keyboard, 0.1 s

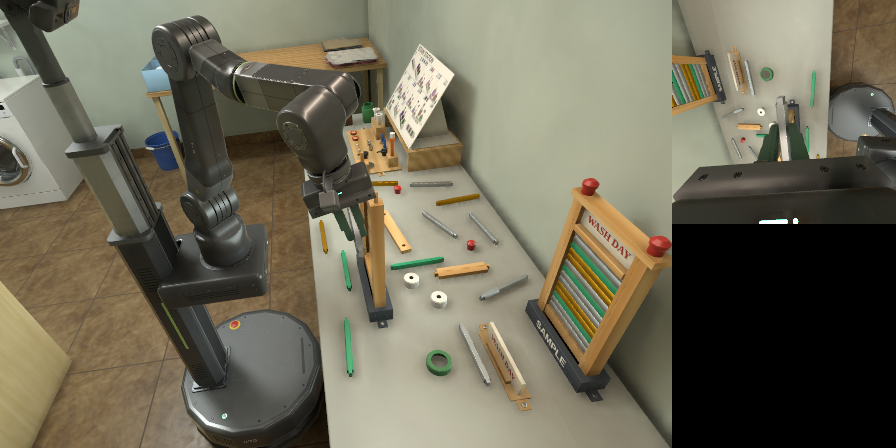R -6 446 542, 23 97 6, -97 24 -10, 14. Base. Camera 814, -6 62 78, 100 9 0

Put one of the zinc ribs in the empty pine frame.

> r20 w20 x14
